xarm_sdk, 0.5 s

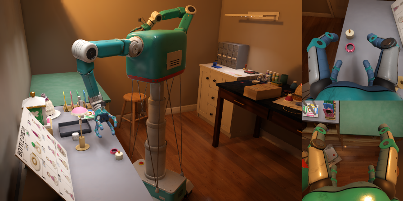R 309 -188 464, 49 48 -73, 35 -87 -34, 126, tips 0 -73 123, 72 0 123, 0 72 123, -72 0 123. L -94 596 96, -76 39 -52, 0 79 61, 82, tips 0 48 123, 48 0 123, 0 -48 123, -48 0 123. Base. Camera -896 1397 664, 53 -78 -34, -83 -56 1
right.set_servo_cartesian([309.3, -188.0, 464.4, -155.2, -36.3, 6.5])
right.set_gripper_position(850)
right.move_thumb(0.0, -72.5, 123.2)
right.move_index(72.4, 0.0, 123.3)
right.move_middle(0.0, 72.4, 123.3)
right.move_ring(-72.4, 0.0, 123.3)
left.set_servo_cartesian([-93.5, 595.8, 96.0, 130.2, -37.1, -144.2])
left.set_gripper_position(554)
left.move_thumb(0.0, 48.0, 123.0)
left.move_index(47.6, 0.0, 123.0)
left.move_middle(0.0, -47.6, 123.1)
left.move_ring(-47.6, 0.0, 123.3)
base.move(0.0, 0.0, 0.0)

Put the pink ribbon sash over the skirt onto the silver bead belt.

right.set_servo_cartesian([309.5, -188.1, 464.3, -155.2, -36.3, 6.5])
left.set_servo_cartesian([-138.9, 607.2, 88.2, 130.2, -37.2, -144.2])
left.move_thumb(0.0, 47.8, 123.0)
left.move_index(47.7, 0.0, 123.0)
left.move_middle(0.0, -47.7, 122.8)
left.move_ring(-48.3, 0.0, 123.4)
